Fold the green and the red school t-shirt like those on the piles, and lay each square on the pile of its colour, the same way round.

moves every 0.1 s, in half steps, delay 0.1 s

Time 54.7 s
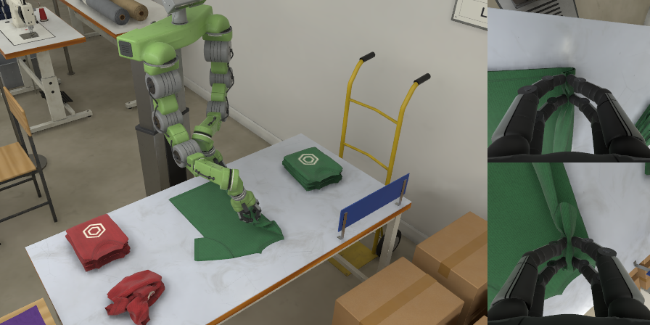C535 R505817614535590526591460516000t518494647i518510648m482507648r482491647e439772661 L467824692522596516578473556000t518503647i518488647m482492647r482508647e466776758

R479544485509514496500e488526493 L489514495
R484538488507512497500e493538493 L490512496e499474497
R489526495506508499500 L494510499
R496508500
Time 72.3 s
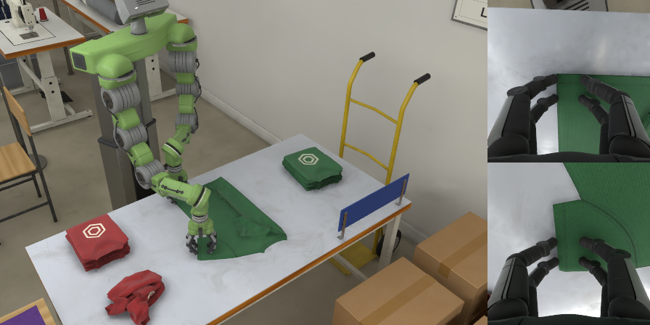C535 R456830584500600500600500507032t518476646i518524646m482524646r482476646e404781639 L425830661500600500581500559032t518524647i518476647m482476647r482524646e431780737

R499506502 L499506502
R499508502 L501508503
Rm500501501 L501506503
Ri500501501 Lt500501501
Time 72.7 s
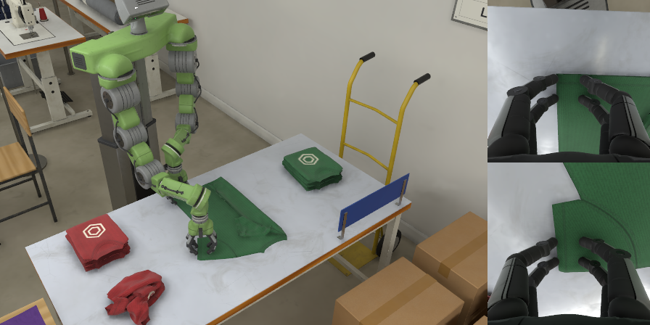C535 R457831584500600500600500507031t518476646i518523646m482523646r482476646e404781639 L425830661500600499581500559031t518524646i518476647m482476647r482524646e431780737

Lr500500501
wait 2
Rt500503500i500499501m500499501r500502500 Lt500499501i500503500m500503500r500498501
R501504503t500505500i500497501m500496501r500504500 L501506503t500496500i500505500m500505500r500496500
R502506504 L504506505i500505500m500505500r500495500
R503506502t500505500i500496500m500495500r500504500 L504506505t500495500i500505500m500505500r500495500
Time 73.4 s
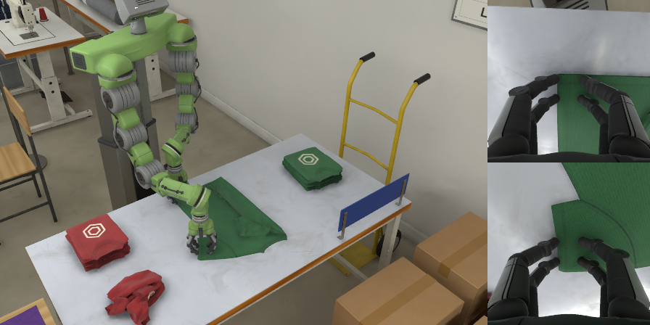C535 R457830584500600500600500507024t518480646i518521646m482520646r482478646e404781638 L426830662500600500581500559025t518521646i518480647m482479647r482521646e431780737

R503506502t500505500i500496500m500495500r500504500 L503504507t500496500i500505500m500505500r500496500
R503506502t500505500i500496500r500504500 L503504507t500496501i500505500m500505500r500496501
R502506504t500505500i500496500m500496500r500504500 L504506505t500496501i500505500m500505500r500496501
R502506504t500505500i500497501m500496501r500504501 L504506505t500496501i500505500m500506500r500496501
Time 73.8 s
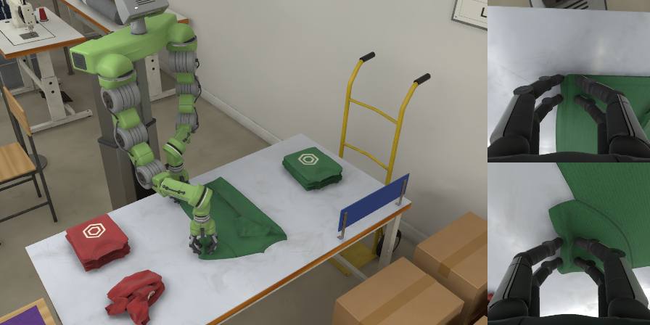C535 R459831584500600500600500507014t518486646i518516646m482515646r482483646e405781638 L427830662500600500581500559014t518515646i518485647m482485647r482516646e431780738

R503504502t500505500i500497501r500504500 L503506507t500495500i500505500m500506500r500496500
R503506502t500505500i500497501m500497501r500505500 L503504507t500495500i500505500m500506500r500495500
R503506502t500505500i500497501m500496500r500505500 L503504507t500495500i500506500m500506500r500496500
Rt500505500i500497501m500496501r500505500 L504504505t500496500i500506499m500506499r500496500
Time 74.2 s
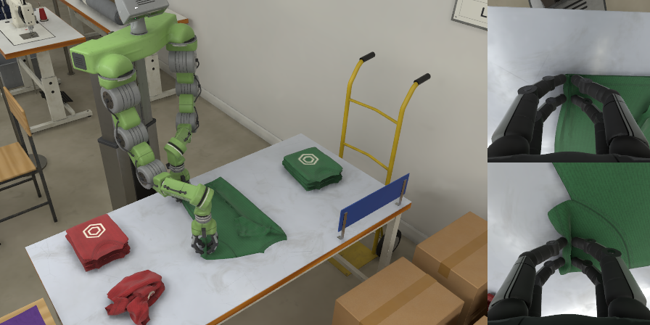C535 R460830584500600499600500507003t518492647i518511646m482510646r482487647e406781638 L428830663500600500581500559004t518510647i518489647m482490647r482511646e431780739

R501506503t500505500i500496501m500496501r500505500 L502506504t500495500i500507499m500507499r500496500
Rt500506499i500496500m500496500r500506499 Lt500495500i500508499m500507499r500495500
Rt500502499i500495500m500495500r500507499 Lt500500499i500503499m500508499r500495500
Ri500499499m500494499r500507499 Lt500500499m500503498r500494499
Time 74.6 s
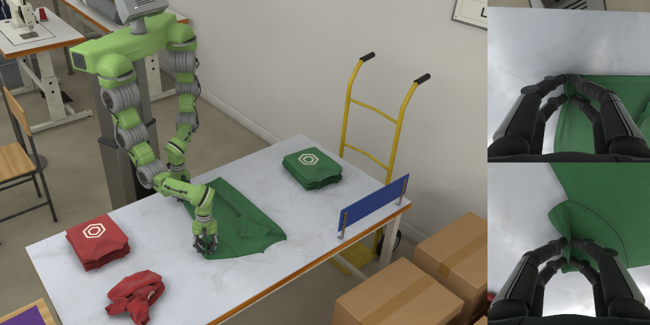C535 R460830584500600499600500507002t518492648i518510647m482508647r482490647e406781637 L428830663500600499581500559001t518508647i518490649m482491649r482509647e431780739

R498506503m500496499r500507499 L502506504t500498499i500506498m500505498r500498499
Rt500510496i500490496m500490495r500511495 Lt500486494i500522489m500522488r500481490
Rt500521489i500473486m500474484r500528484 Lt500475487i500537477m500538476r500467479
Rt500531480i500460473m500460471r500541470 Lt500468479i500546464m500546463r500458467
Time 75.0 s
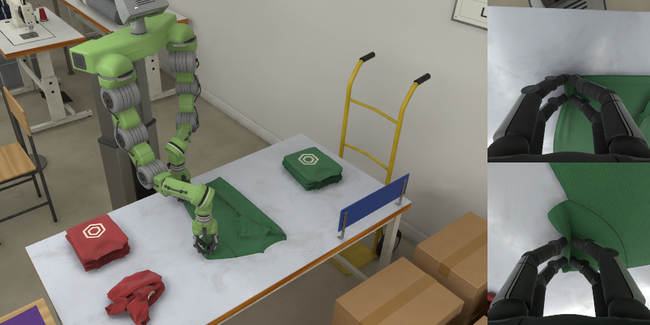C535 R460830584500600499600500507001t518493647i518510646m482507647r482491647e406781638 L428830663500600499581500559000t518507646i518491648m482492648r482508647e431780739

Rt500533478i500457468m500457467r500544466 Lm500546464
Rt500533478 Lr500458468
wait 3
R498494503500498500500 L498502503
R500482504499494502500 L500498504499500502500
R506466506500488504500 L500492504
R512454507500484504500 L501486506498500503500
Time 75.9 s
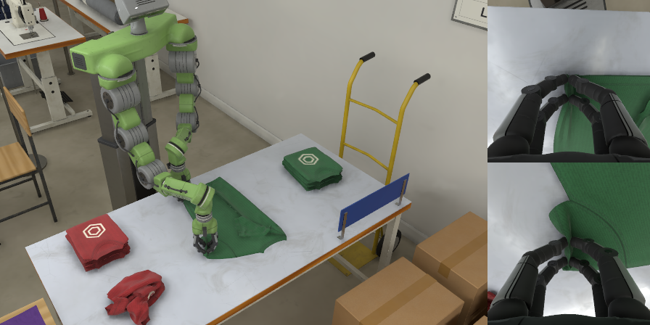C535 R460828584499600499600501510000t518494647i518510646m482506646r482491647e407780637 L428830663499600499581501559000t518506646i518491648m482493648r482508646e431780740

R516450512498482503500 L503482507498500503500
R518450516498482503500 L504484505498500503500
R521456515500482504500 L504486505498500503500
R523462517500482504500 L506486506497500505500
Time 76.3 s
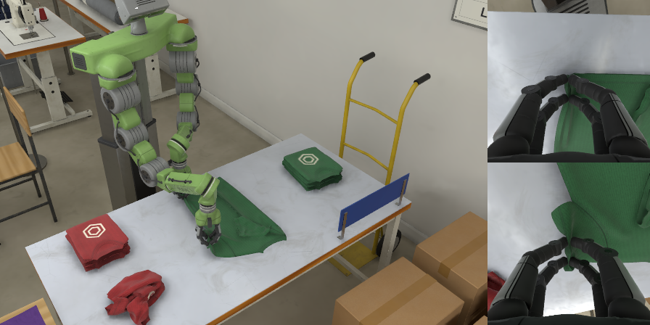C535 R464818587497600498597504523000t518494647i518510646m482506646r482491647e411776637 L429827664497600498581504559000t518506646i518491648m482493648r482508646e431780741

R523468517499480506500 L506488506496500507500
R523474519497480508500 L506490506493500507500
R525476520497480508500e521472504 L506492509492500509500e501504510
R527476521499480506500e512482503 L508492510494500510500e500502519
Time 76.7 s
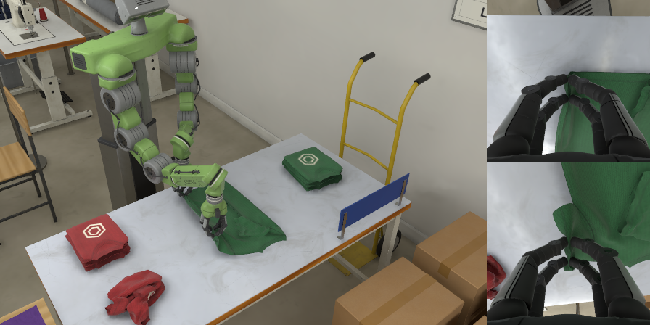C535 R469812590492600496593509536000t519494647i518509646m482506646r482491647e415771637 L430824665492599494581510558000t518506646i518491648m482493648r482508646e432780744

R530478524499480506500 L509492508494500510500
R535480524499480506500 L509494508492500509500
R538480526499480506500 L508494510492500509500
R535482527497482505500 L510494511492500509500
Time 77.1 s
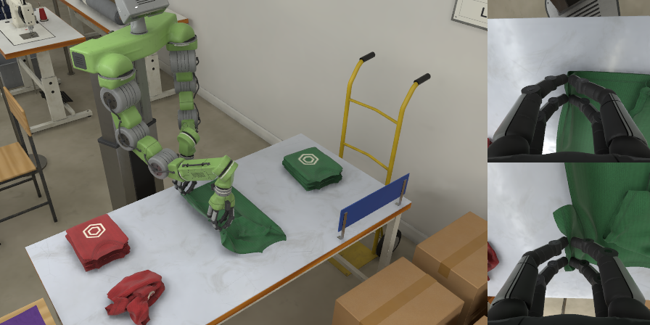C535 R476808594488599493586513549000t519494647i518509646m482506646r482491647e421766638 L432823666484598489580520557000t518506646i518491648m482493648r482508646e431780748

R530484524497484505500 L509496508496500507500
R520490517498488503500 L506498506497500505500
R511494509
R502498504
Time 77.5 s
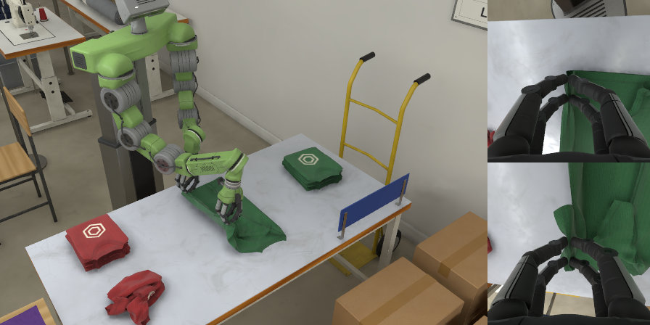C535 R482805598486599490580517558000t519494647i518509646m482506646r482491647e425764639 L434822668479597485578526557000t518506646i518491648m482493648r482508646e431781750

L499500502
hold
Re497472501
hold
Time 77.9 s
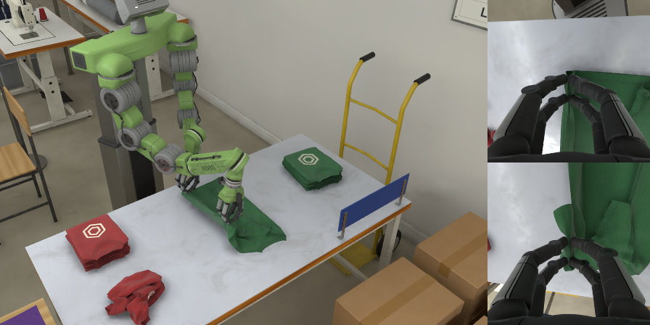C535 R482805599486599490580517558000t519494647i518509646m482506646r482491647e425764639 L434822668479597485578525557000t518506646i518491648m482493648r482508646e431781750

R497498501
Re497472501 L498498499
hold
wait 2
R506500506501496503500 L501500503499500502500
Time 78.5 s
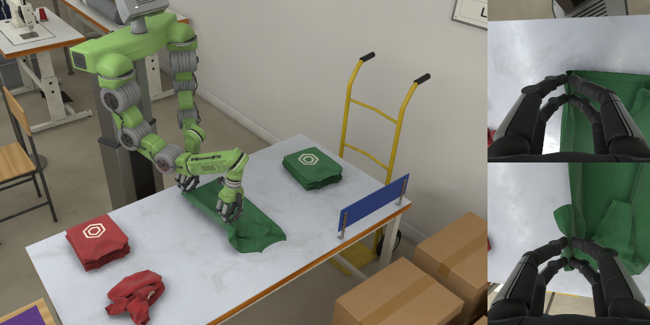C535 R482805598486599490580517558000t519494647i518509646m482506646r482491647e425764639 L434822667479597485578525557000t518506646i518491648m482493648r482508646e431781750

R513502513500490504500 L503500507498500503500
R523506519499486506500 L506500509497498505500
R528510522499482506500e525488506 L509502508494498506500
R530512524500480507500e525486509 L509502508493500507500
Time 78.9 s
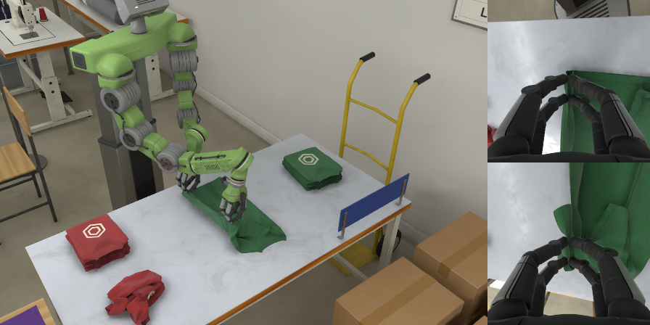C535 R486807602483598489573520565000t519494647i518509646m482506647r482491647e429762640 L435822668476596483577529557000t518506646i518491648m482493648r482508646e430781751

R530514524500480507500e524488510 L506502509493500507500
R528514522499482506500r500543467 L506504509496500507500
R527516521499482506500 L507506507496500507500
R527520521501482506500 L507506507496500507500
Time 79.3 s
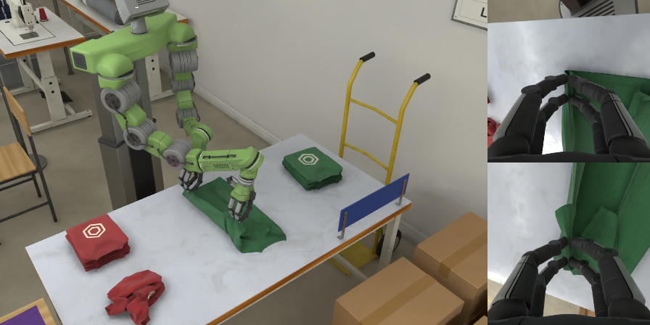C535 R493810606479597485562525574000t519494647i518509646m482506646r482492647e434760642 L437823670471593479575536555000t518506646i518491648m482493648r482508646e429781754

R528524522501482506500 L509508508494500506500
R528530522501482506500 L507510507495500504500
R527534521500484504500 L506512509497500505500
R527538521500486504500 L507512507497500505500
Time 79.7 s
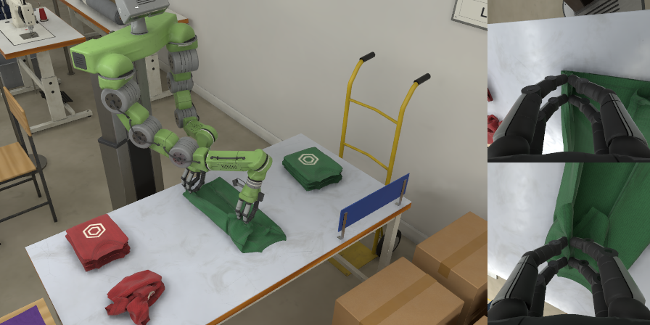C535 R499817610476596483551527582000t519494647i518509646m482505646r482492647e440759644 L438825671467591476574541554000t518506646i518491648m482493648r482508646e428782755

R523538519501486506500 L506514506497500505500
R517532515501488503500 L504512505
R510524511502492501500m500462469 L502510504499500502500
R504510505
